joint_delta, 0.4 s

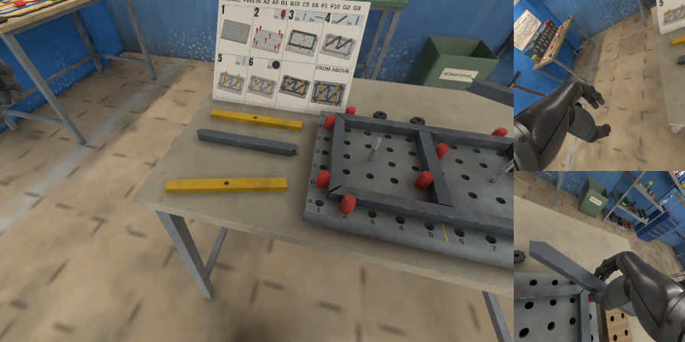R joints 100 65 -69 68 56 -85 42, 567 -590 164, 0 0 -100, 71 -70 0, 19, tips 15 29 124, 24 63 125, 7 63 126, -10 43 56, -22 41 51. L joints 147 73 -111 109 83 -88 50, 463 388 234, 0 0 -100, -96 -29 0, 40, tips 15 -19 125, 24 -74 125, 6 -74 126, -10 -40 66, -22 -39 59. Torso joints 207. Base. Head 0 41. Camera 141 -1 441, 67 0 -74, 0 -100 0

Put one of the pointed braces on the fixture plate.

R482544522560568528404485t502525492i498488496m499488495r500500500l500500500 L500500500500500500500499t500500500i500500500m500500500r500500500l500500500 B500500500 E501500
